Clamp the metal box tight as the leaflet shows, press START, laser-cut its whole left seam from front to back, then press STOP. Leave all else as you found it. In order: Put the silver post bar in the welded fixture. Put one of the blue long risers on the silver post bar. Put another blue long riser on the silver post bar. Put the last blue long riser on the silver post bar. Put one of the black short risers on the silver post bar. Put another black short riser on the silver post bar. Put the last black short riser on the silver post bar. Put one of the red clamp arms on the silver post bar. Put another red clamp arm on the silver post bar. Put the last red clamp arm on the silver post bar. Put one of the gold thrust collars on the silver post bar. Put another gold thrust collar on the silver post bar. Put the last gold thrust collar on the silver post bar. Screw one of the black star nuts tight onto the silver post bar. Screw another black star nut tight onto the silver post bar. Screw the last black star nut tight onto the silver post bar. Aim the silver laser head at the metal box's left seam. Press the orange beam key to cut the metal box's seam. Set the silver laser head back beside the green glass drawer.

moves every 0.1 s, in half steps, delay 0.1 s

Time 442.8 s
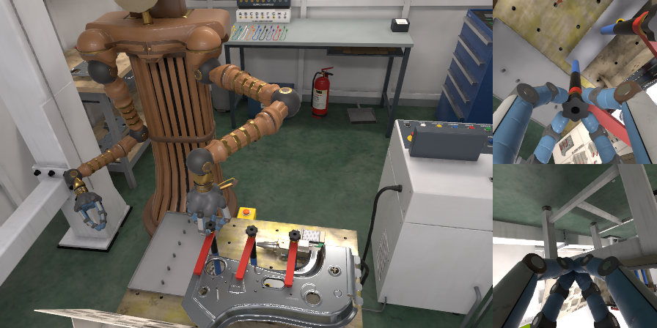C538 R306813537550558435574433497006t500486678i511498679m501511679r490499679e336765664 L452734459499600500593501463034t500527678i526500678m500474678r473500678e525659534

L499496502500548500500t500483491i475501485m500524486r528500485
L498496503498540499500t500481490i472501483m500527484r530500483
L498496503498530499500t500483491i474501485m500526485r529500484
L499496502500516500500t500487493i480501489m501520489r523499488
hold
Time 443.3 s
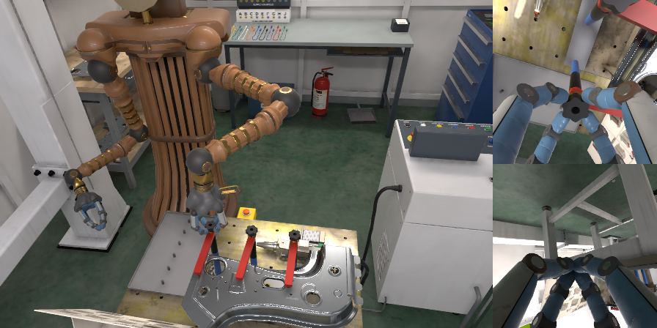C538 R306813537550558435574433497006t500486678i511498679m501511679r490499679e336764664 L452734459500600500576500435034t500527678i526499678m499474678r473501678e525658534

Rm500496498 Lt500484492i477501487m501523487r526499486
Lt500482490i474501484m501526485r529499484
Lt500480489i471501482m501528483r532499482
L498496503500502500500
L498496503500512500500
L498496503500532500500
L498496503500548500500e497494495
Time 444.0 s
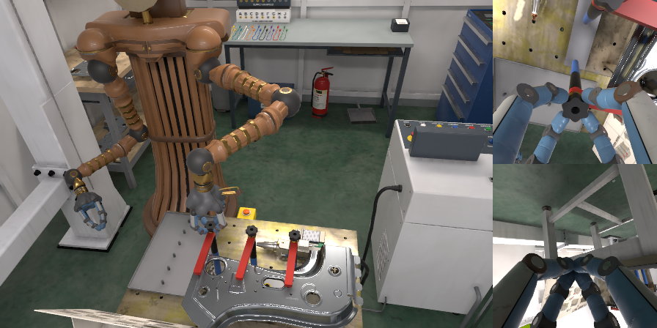C538 R306813537550558435574433497006t500486678i511498679m501511679r490499679e336764664 L452735459499600500569501427033t500527678i526500678m500474678r473500678e525659534

L498496503500554500500t500485492i477502487m501522488r525499486
L498496503500556500500t500487493i480502489m501519489r523499488
L498496503500552500500t500484492i477502487m501522488r526498486
L496496502500540500500t500482491i474503485m502525486r529498484
L496496502500520500500t500480489i471503482m502528483r532497481
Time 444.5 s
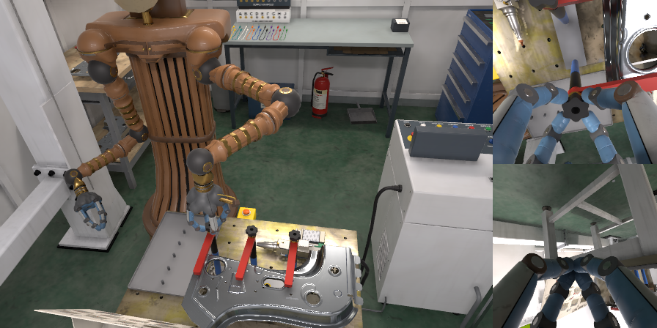C538 R306813537550558435574433497006t500486678i511498679m501511679r490499679e336765664 L453735459499600500528500404033t500527678i526499678m498474678r473501679e525659534

hold
Lm503528483
Li471504483
L498496503500510500500e497490495
L498496503500532500500
L496496502500550500500i472505483r531496482
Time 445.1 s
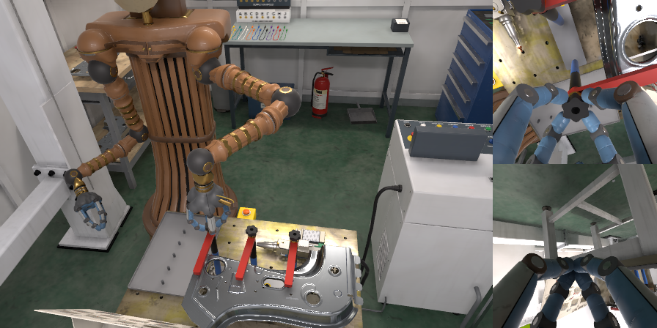C538 R306813537550558435574433497006t500486678i511498679m501511679r490499679e336765664 L453735459499600500516500401033t500527678i525499678m498474678r473502679e525658534

Rm499496498 L496496502500556500500
L496496502500548500500
L496496502500526500500t499480489i472508483m506528483r532493481
hold
Lt499480489i472510483m508528483r532491481
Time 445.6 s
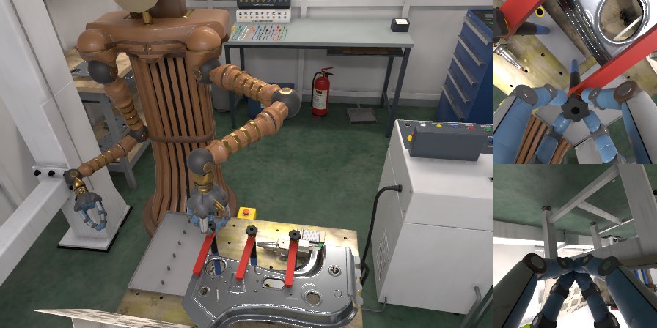C538 R306813537550558435574433497006t500486678i511498679m501511679r490499679e336765664 L453735458499600501486500401033t500527678i525497678m496474678r473503678e525659534

hold
L495496503498508499500e497492498
L495496503498524499500t499480489i472511483m509528483r532490481e497490495
L498496503500534500500
L498494503500536500500t499480489i472512482r531489481
L496496502500532500500
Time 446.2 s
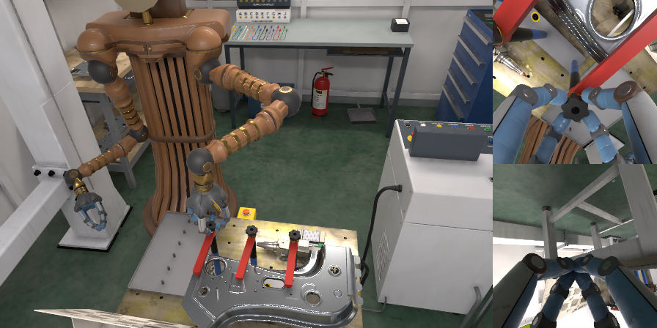C538 R306813537550558435574433497006t500486678i511498679m501511679r490499679e336765664 L453735458499600500470500405033t500527678i525497678m497474678r473503678e525658534

Lt499480489i472514482m510528483r531488481
L495496503500508500500
hold
Lt499480489i472515482m511528483r531487481
hold
Lt499480489i472516482m512528483r531486481
Lt499480489r531485481
Lt499480489i471517482m513528483
L498496503t499480489r531484481
Lt499480489i471518482
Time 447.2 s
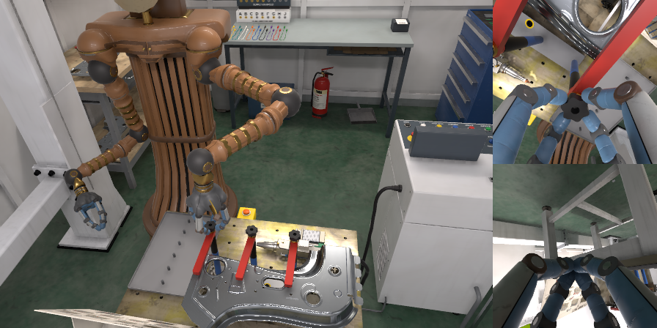C538 R306813537550558435574433497006t500486678i511498679m501511679r490499679e336765664 L453735458499600500462500408033t500527678i526498678m497474678r473502678e525658534

Lt498480489m513528483
Lt498480489r531484481
Lt498480489m514528483r531483481
Lt498480489
Lt498480489
Lt498480489i471517481
Lt498480489
Lt498480489m514528483
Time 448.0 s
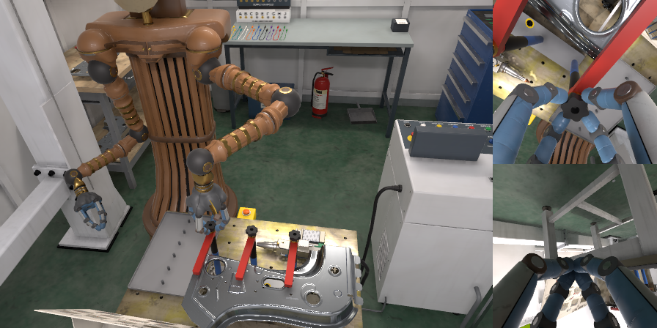C538 R306813537550558435574433497006t500486678i511498679m501511679r490499679e336765664 L452735459499600500462500407033t500527678i526499678m498474678r473501678e525658534

Lt498480489r531484481
Lt498480489
Lt498480489
Lt498480489m514528483
Lt498480489
Lt498480489i470515481
Lt498480489
Lt498480489m515528483
Lt498480489
Lt498480489
Lt498480489
Lt498480489
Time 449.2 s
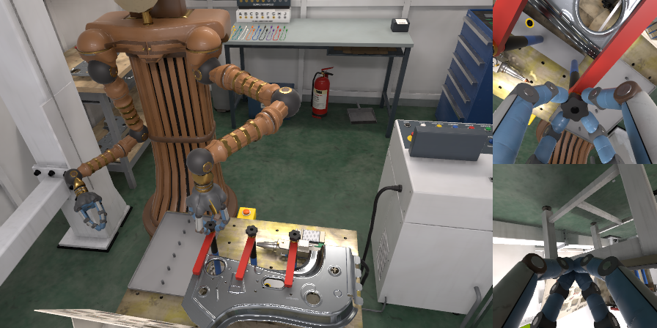C538 R306813537550558435574433497006t500486678i511498679m501511679r490499679e336765664 L452735459499600500462500407034t500527678i527500678m500474678r474500678e525658534

Lt498480489
Lt498480489
Lt498480489
Lt498480489r531486481
Lt498480489m515528482
Lt498480488
Rm500496498 Lt498480488
Lt498480488
Lt498480489
Lt498480489i470514480r530487481
Lt498480489
Lt498480489
Lt498480489i470514481
Lt498480489
Lt498480489
Lt498480489
Lt498480489
Lt498480489
Lt498480489i470513481
Lt498480489
Lt498480489
Lt498480489
Lt498480489
Lt498480489r530488482
Rm499496498 Lt498480489
Lt498480489
Lt498480489
Lt498480489
Lt498480489
Lt498480489
Lt498480489
Lt498480489
Lt498480489
Lt498480489
Lt498480489
Lt498480489
Lt498480489
Lt498480489i469512481
Lt498480489
Lt498480489
Lt498480489
Lt498480489r530489482
Lt498480489m515528482
Lt498480489
Lt498480489
Lt498480489
Lt498480489
Lt498480489
Lt498480489
Lt498480489
Lt498480489
Lt498480489
Lt498480489
Lt498480489
Lt498480489
Lt498480489
Lt498480489m514528482
Lt498480489
Lt498480489
Lt498480489
Lt498480489
Lt498480489
Lt498480489
Lt498480489i469511480
Lt498480489
Lt498480489
Lt498480489r530490482
Lt498480489
Lt498480489
Lt498480489
Lt498480489m513528482
Lt498480489
Lt498480489
Lt498480489
Lt498480489
Lt498480489
Lt498480489
Lt498480489
Lt498480489
Lt498480489
R499498502m500496498 Lt499483491i472509483m511525485r527492485
R497482498 Lt499493497i488504495m504511495r511496495
R493462492502500501500 Lt500501500i500500501m500499500r499500500
R487438484502500504500 Lt500501500i501500500
R483416479502500504500 L498496503t500502500i502501500m501499500r499499500
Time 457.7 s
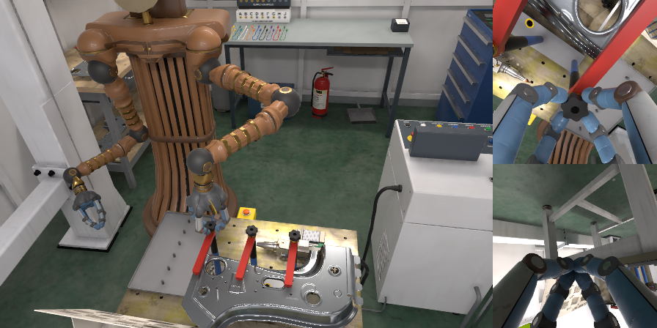C538 R305807536549558435575434497006t500486678i511498679m501511679r490499679e335766662 L452734459499600500461500408037t500528678i528499679m499472678r472501679e525658534

R481398475502502504500 L498476503t500502499i502502499m502499499r499499499
R481388472502502507500e489508476 L499448502t500504499i504502499m501496499r496499499e497472498
R481382472502500507500e475508435 L500428503500498500500t500504500i505501499m501494500r494500500e497458498
R478382473503498505500 L500420503500492500500t500503501m500495501e497454500
R477384471503500505500 L499424502500468500500i503500501
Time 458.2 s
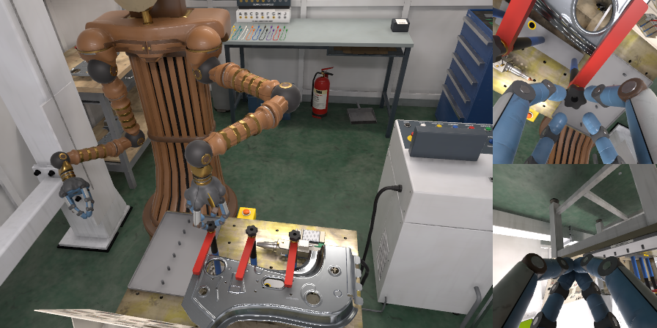C538 R300778528544563436579439494006t500486678i511498679m501511679r490499679e330768648 L452723459499600500461500408046t500533678i533500678m500467678r467500678e525650534

R480384471503500505500 L499430502501440498500t500501501
R483382474503502505500 L499432502501424498500e493456499
R485382478503500505500 L498432503500422500500e490456497
R490416487502500504500 L499450504500444500500e494468501
R495460496 L500478503502474501500
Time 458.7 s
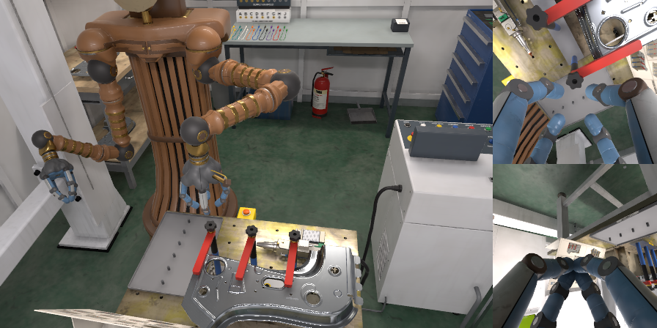C538 R295747521539567437582444491006t500486678i511498679m501511679r490499679e320768621 L452704459500600500519500402049t500535679i535500679m500466679r465500679e524639535

R498484499 L499490502502490501500
R498488499 L499492502501494498500
R498488499500500500500m499496498 L499492502500492497500
R500486500 L498492503500492500500
R499486502e487498494 L498490503500492500500
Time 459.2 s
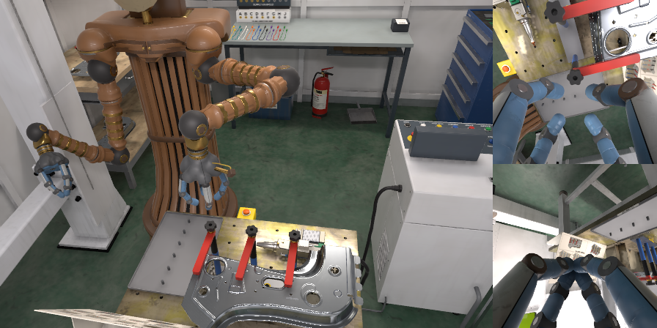C538 R295742521539568437582444490006t500486678i511498679m501511679r490499679e319768617 L452702459500600500530500405049t500535679i535500679m500466679r465500679e524638535

R499488502500500503500e482498496 L500490503500492500500
R496486502e480498497 L499490502500492500500
R497484500e478498495 L499492502500492500500
R497484500e478496498 L498492503500492500500
R499488502e479496501 L498490503500492500500
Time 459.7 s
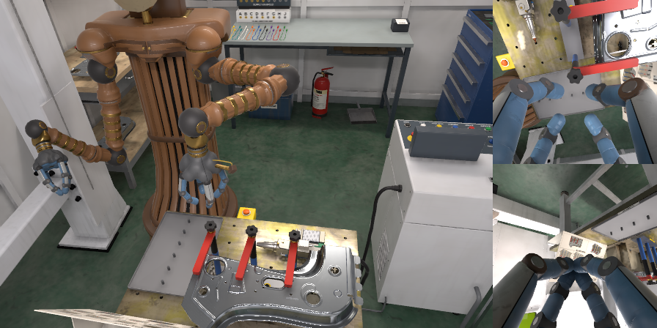C538 R295739520538568438583445490006t500486678i511498679m501511679r490499679e314767617 L453700459500600501538501407049t500535679i535500679m500466679r465500679e523637535

R499488502500500500500e482498501 L500490503500494500500
R499486502500500503500e481498498 L500492503500494500500
R499486502e481496498 L499492502498492499500
R498488503e481498498 L499490502498492499500
R499488502e481498498 L498490503500492500500
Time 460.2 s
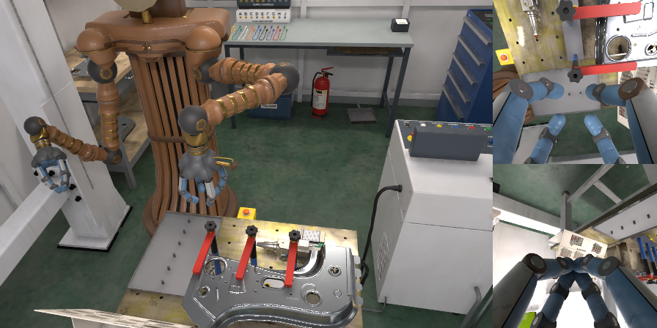C538 R294735520536569438584446490006t500486678i511498679m501511679r490499679e309767617 L453698458500600500544500410049t500535679i535500679m500466679r465500679e523635535

R500486500500500500500e480496497 L498492503500492500500
R499486502e480496497 L499492502500492500500
R499484502e477494497 L500490503500490500500
R499462502500502503500e445486492 L500478503500476500500
R499436502502502507500e404472485 L499464502500460500500
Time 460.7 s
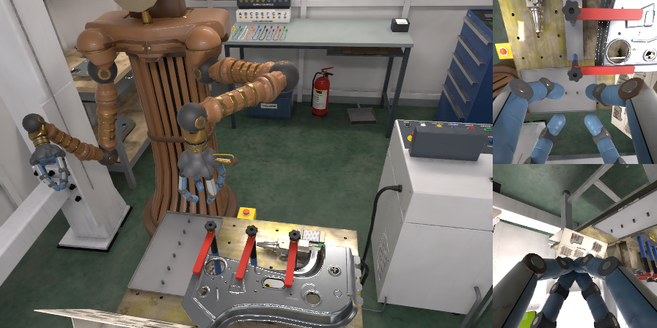C538 R295731520536570438584447489006t500486678i511498679m501511679r490499679e301765616 L453696459500600500553500415049t500535679i535500679m500466679r465500679e523633536

R498436503502502507500e399466486 L498464503500460500500
R498452503e419468492 L498474503500472500500
R500474503e453480498 L500486503500484500500
R502490501500498500500e483492499
hold
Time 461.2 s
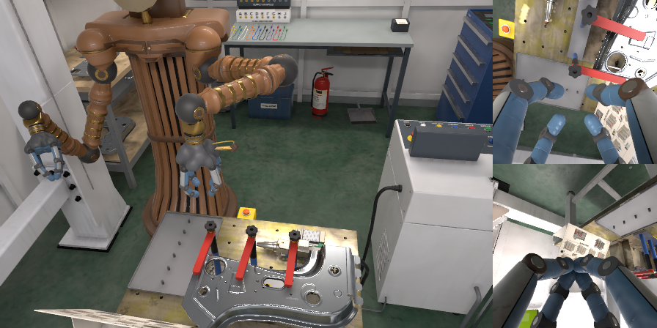C538 R294719520532572438586451487006t500486678i511498679m501511679r490499679e283758614 L452689459500600500574500432049t500535679i535500679m500466679r465500679e522628536

hold
L499498502
hold
R498498503
R495498503
L502498501
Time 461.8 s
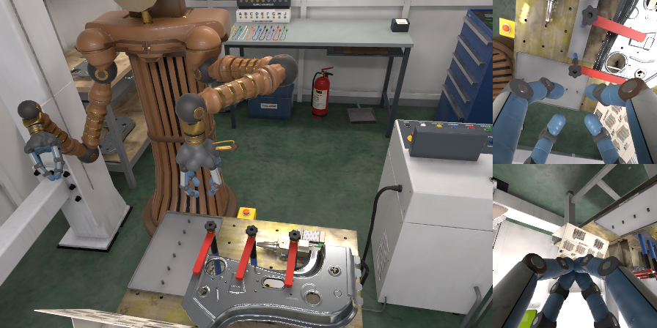C538 R294719520532572439586451488006t500486678i511498679m501511679r490499679e283758614 L452689458500600500574500432049t500535679i535500679m500466679r465500679e522629536

R499500502
hold
hold
hold
Rm500496498 B500502501
B501508505
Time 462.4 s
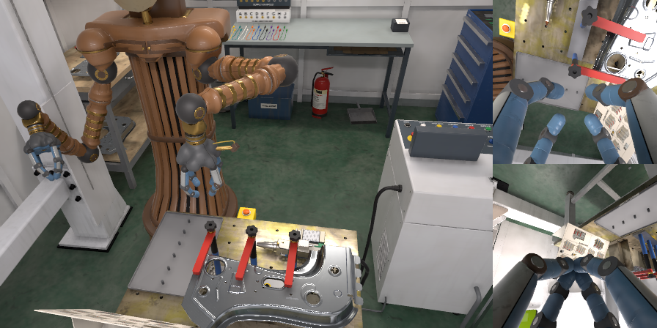C538 R294719520533572439586451488006t500486678i511498679m501511679r490499679e283758614 L453689458500600500574500432049t500535679i535500679m500466679r465500679e522629536

L500498503 B502517510
B502526514
B502533518
B503540523
B504546526
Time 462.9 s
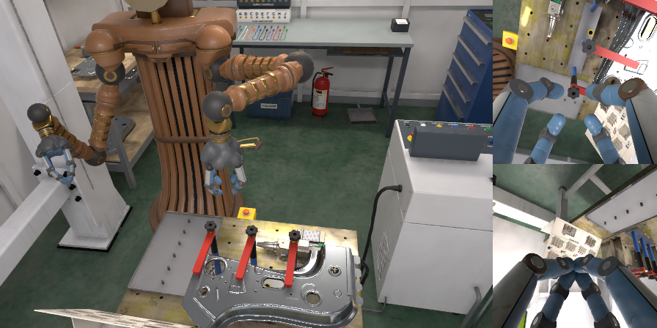C538 R317719512536572441587451493006t500486678i511498679m501511679r490499679e300758604 L479689460500600500578500437049t500535679i535500679m500466679r465500679e543629542

B504551529
B503556532
B503561535
B504565537
B504567538
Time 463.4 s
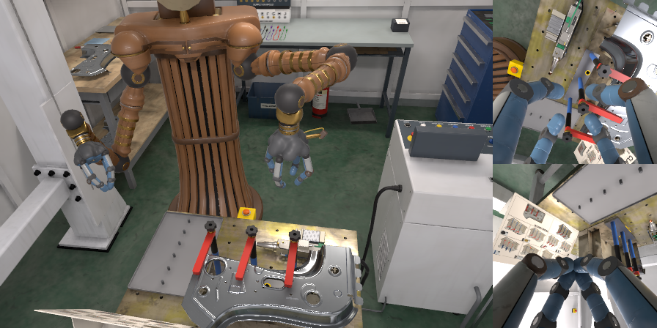C538 R365719498543572446587451504006t500486678i511498679m501511679r490499679e337758588 L532689467500600500585500447049t500535679i535500679m500466679r465500679e586628556

B504568539
B504569539
B504568539
B504567538
B504564537
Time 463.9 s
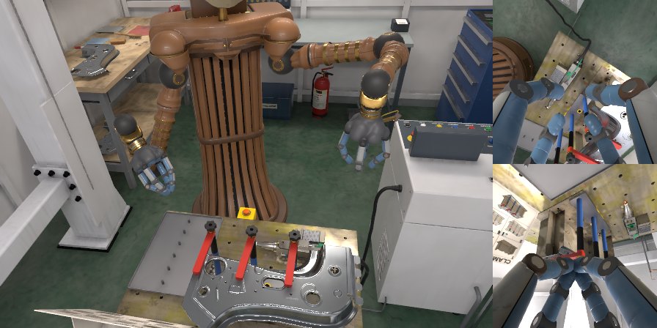C538 R425719490551572453585451517006t500486678i511498679m501511679r490499679e383758575 L595689484499600500592501460049t500535679i535500679m500466679r465500679e634628581

B504561535
B504557533
B503552530
B503546527
B503540523
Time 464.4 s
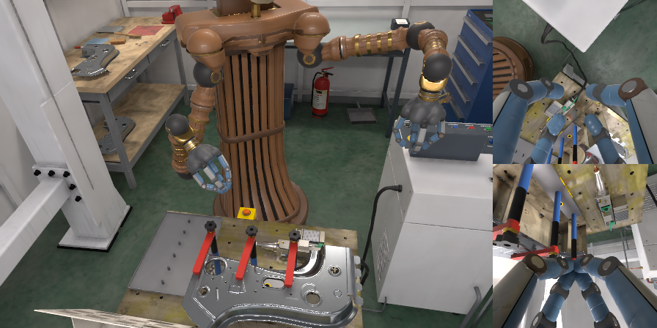C538 R473719490556572459583451527006t500486678i511498679m501511679r490499679e421758570 L643689505499600500596501472049t500535679i535500679m500466679r465500679e670629606

B503533519
B502526514
Rm499496498 B501518510
B501510506
hold
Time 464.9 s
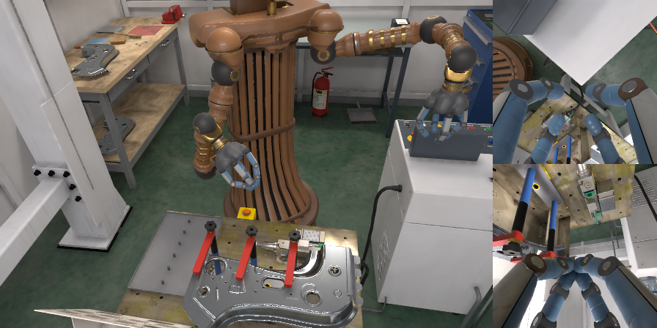C538 R493719492558572462581451531006t500486678i511498679m501511679r490499679e438758569 L662689516499600500597501477049t500535679i535500679m500466679r465500679e684628617

hold
hold
hold
hold
L499498502
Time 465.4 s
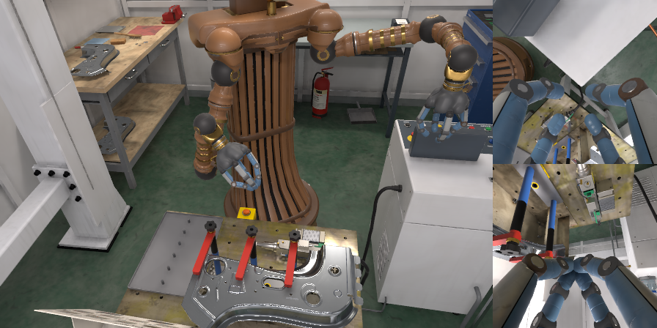C538 R493719492558572462581451531006t500486678i511498679m501511679r490499679e438758569 L661689515500600500597500477049t500535679i535500679m500466679r465500679e684629617

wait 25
Rm500496498
hold
hold
hold
hold
hold
hold
hold
hold
hold
hold
hold
hold
hold
hold
hold
Lt500493500i499499502m500500502r500499502
Lt500475499i497498505m499501506r501498506
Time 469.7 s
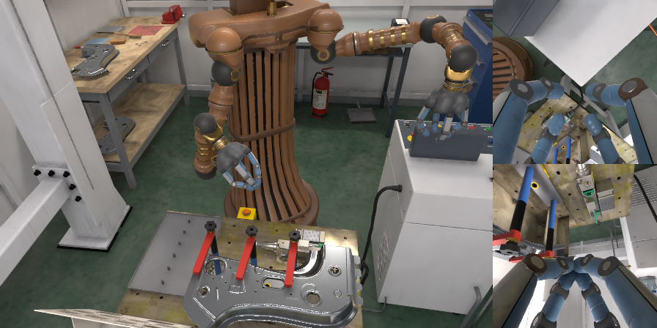C538 R493719492558572462581451531006t500486678i511498679m501511679r490499679e438758569 L661689515500600500597500477048t500533679i535500679m500466679r465500679e684628617

Lt500452490i504496509m499501509r503497508
Lt500447482i496495507m499498509r503497508
Lt500462483m499504504r504498505
Li494498501m500506501r499499503
Lt500493495m500504500r505500500
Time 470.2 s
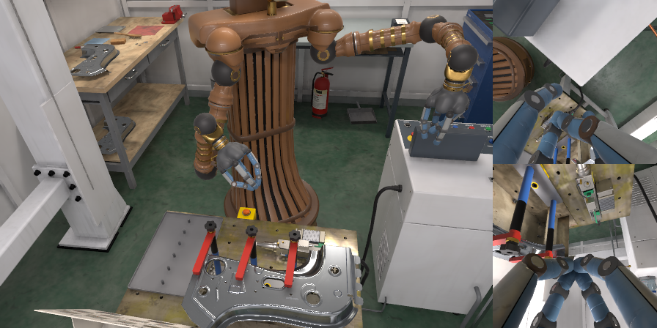C538 R493719492558572462581451531006t500486678i511498679m501511679r490499679e438758569 L661689515500600500597500477000t500475663i533495689m499466689r466497690e684628617

Rm499496498 Lt500499499i498501499m500503498r506500497
Lt500502502i494502487m500512486r515501484
Lt500516511i492504464m501506464r503503463
Lt500523515i501504449m501498452r493503451
Lt500523515i511503461m501497456r485502461
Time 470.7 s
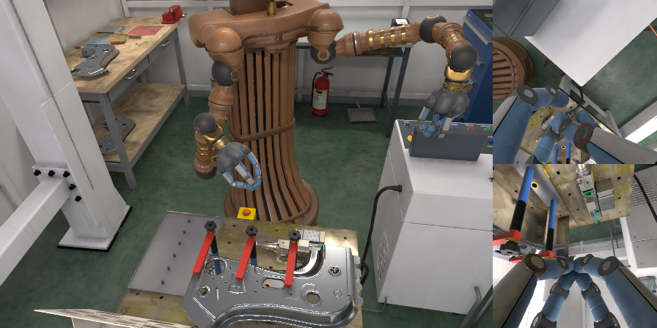C538 R493719492558572462581451531006t500486678i511498679m501511679r490499679e438758569 L661689515500600500597500477000t500472660i520498656m499463670r479499656e684628617

Lt500525516m501504467r488501480
Li507501495m500498484r493500495
Lt500506503i505500496m500497493r497500496
Lt500504502i502500496m500498496r498500496
R496500499 L507500511498494499500i502500497m500500498
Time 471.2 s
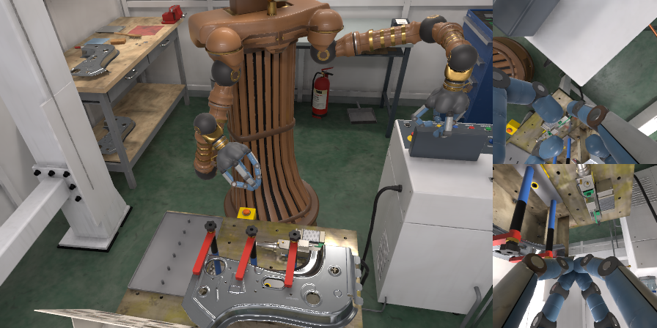C538 R493719492558572462581451531006t500486678i511498679m501511679r490499679e438758569 L661689515500600500597500477014t500499678i534500633m500465633r466500633e684628617

R491500498500500503500e485492493 L521502525496482499500
R488498498501500506500e473488489 L542502544493468499500
R487498497502502507500e472486488 L558504562490456500500
R487498497502502507500e472484488 L574506577488444498500
R484498495502502507500e469484488 L585508586487436497500
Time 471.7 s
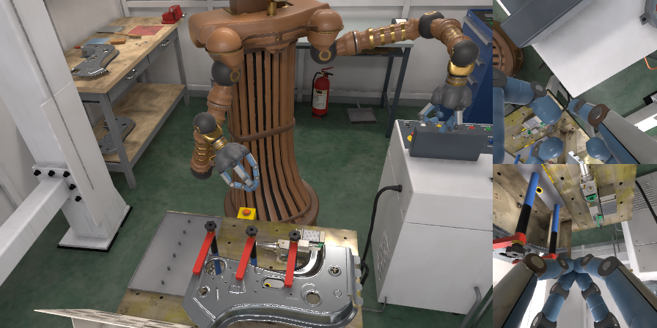C538 R490719491554575463584454530006t500486678i511498679m501511679r490499679e432755567 L675690528502600493599499511015t500500678i534500632m500466632r466500632e688628636

R482500494502500507500e468482485 L588508588487432497500
R479502494503500510500e470480484 L588508588487432497500
R478502493504502511500e466476481 L587508590487432497500
R476500491504502511500e461472482 L587508590487432497500
R475500490503502512500e452468483 L587508590487430497500
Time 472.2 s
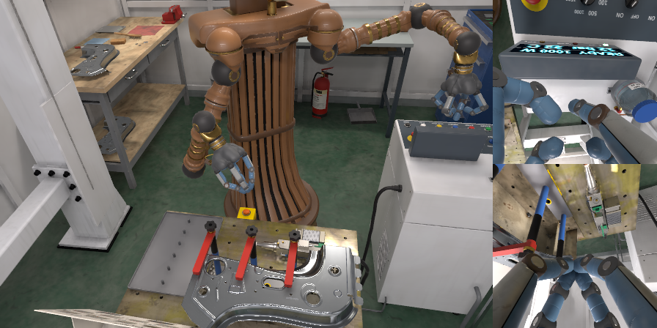C538 R484720489547581464588461527006t500486678i511498679m501511679r490499679e422750563 L700693552512598484572502570015t500500678i534500632m500466632r466500632e688629667

R473500489503502512500e444462484 L588508588485430496500
R472500488503500512500e441458484 L588508588485432496500
R472500490503500512500e442454487 L586510588487432497500
R475502490504502511500e449456487 L587510587487432497500
R475502490504502511500e459460488 L587508587487432497500
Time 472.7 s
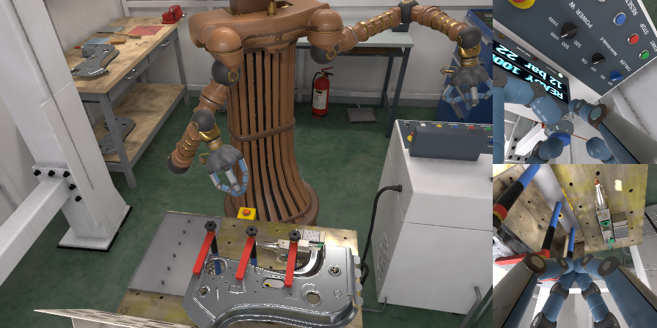C538 R477721486536587467592471525006t500486678i511498679m501511679r490499679e407739559 L725696576525595484513513598015t500500678i534500632m500466632r466500632e683630689

R476500491504502511500e466464488 L590510586485430496500
R479500494503502510500e470466489 L588512585487430494500
R482500494501500508500e472470490 L583524576488436496500
R482500494502500507500e472470490 L574540561490446497500
R484500495502502507500e472470493 L566554545494466498500
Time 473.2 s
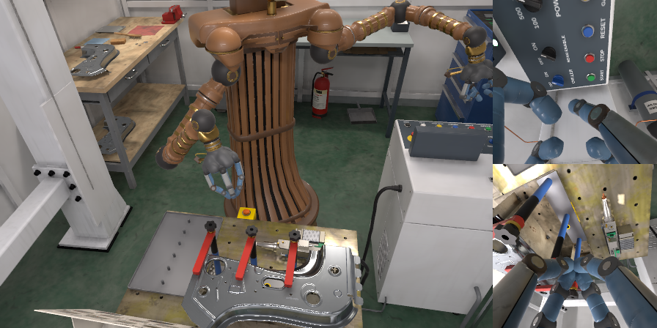C538 R472721483528591469595479524006t500486678i511498679m501511679r490499679e398729557 L750703597535593491454526585015t500500678i534500632m500466632r466500632e680634698

R487500494502502507500e474470494 L558564530
R488500496e477472497 L546570519500498497500
R488500498500500503500m500496498e478474498 L538574510
R488500498500500503500e480476499 L529562505
R491500498500500503500e481474498 L519544502501502498500
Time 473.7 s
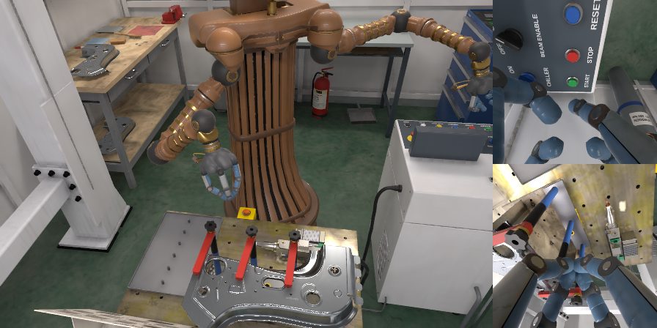C538 R469721482523592470596484523006t500486678i511498679m501511679r490499679e392722556 L763722603536593492449527582015t500500678i534500632m500466632r466500632e682646696

Re487482497 L509524502
hold
hold
hold
hold
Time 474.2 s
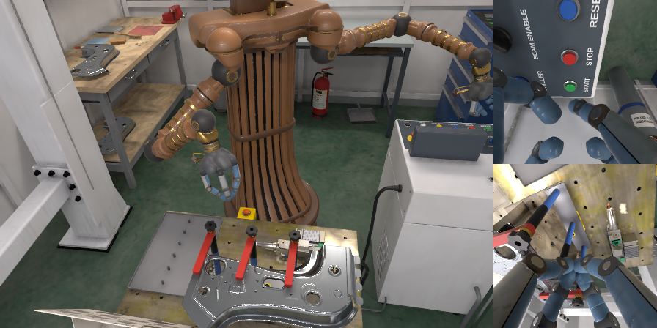C538 R469722482522593470596484522006t500486678i511498679m501511679r490499679e390720556 L765725603536593493450526582015t500500678i534500632m500466632r466500632e683648696

hold
hold
hold
hold
hold
hold
hold
hold
hold
hold
hold
hold
hold
hold
Rm499496498
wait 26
L515516491
L531536484
L531544484
L523540487
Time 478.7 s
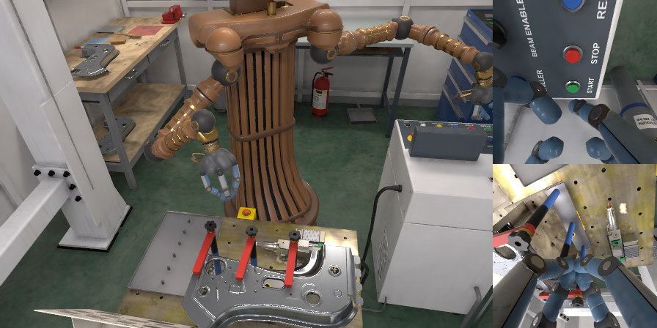C538 R469722482522593470596484522006t500486678i511498679m501511679r490499679e390720556 L770732600536593493450526583015t500500678i534500632m500466632r466500632e685653690

L512534494e508516481
L504528498
Rm500496498 L502520501
L499516502
L499512502
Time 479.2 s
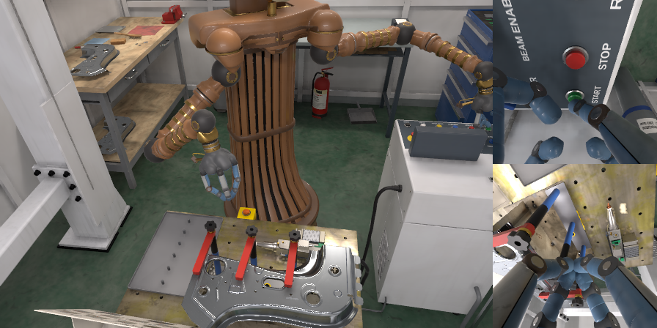C538 R469722482522593470596484522006t500486678i511498679m501511679r490499679e390720556 L772740599536593493450526582015t500500678i534500632m500466632r466500632e686657688

L497508500t500499500
Lt500499500
L497496500
L497478500t500503502
L496460502t500504503
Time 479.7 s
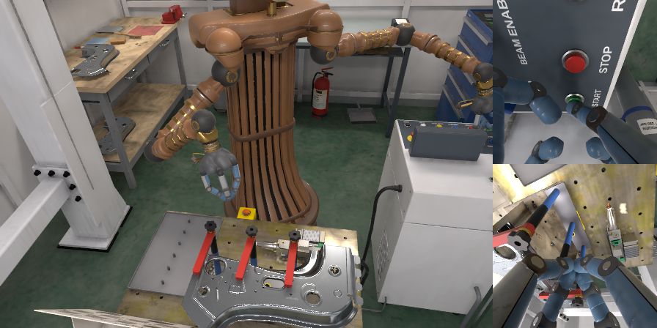C538 R469722482522593470596484522006t500486678i511498679m501511679r490499679e390720556 L772739599537593493450526582013t500498677i534500632m500466632r466500632e686657688

L487446500t500503502e499466502
L476438499
L455426495t500499499
L441420494
L434418496e487446520
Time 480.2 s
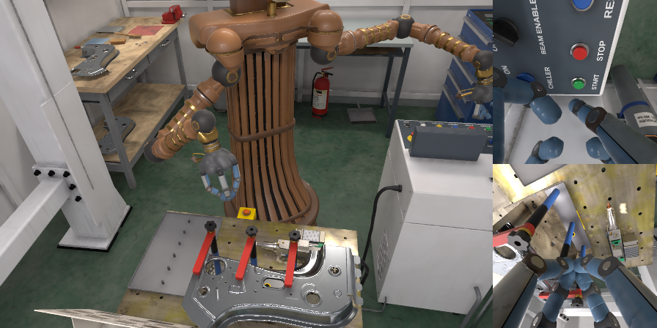C538 R469722482522593470596484522006t500486678i511498679m501511679r490499679e390720556 L764722598537593492450527582015t500500679i534500632m500466632r466500632e684646693

L433424495500504503500e486446517
L443438495504516508500
L451456497510528513500
L458462498510534516500
L457464499510534516500
